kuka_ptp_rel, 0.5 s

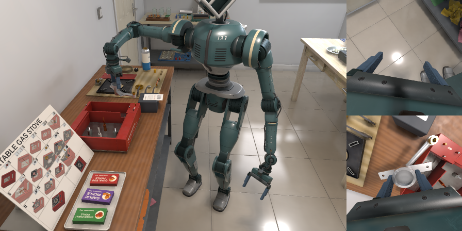R joints 79 91 -84 110 88 -86 42, 353 -461 973, -1 0 -100, 39 92 -1, 57. L joints -11 18 -1 35 -64 25 -122, 224 370 468, 51 -17 -84, -35 -94 -2, 110. Torso joints 432. Base. Camera 1325 553 1618, -71 -46 -53, -54 84 -1

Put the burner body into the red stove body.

R: PTP_REL {A1 3.62, A2 -19.88, A3 -0.33, A4 -16.08, A5 -1.10, A6 -3.55, A7 -16.39}
R: GRIP(47.7)
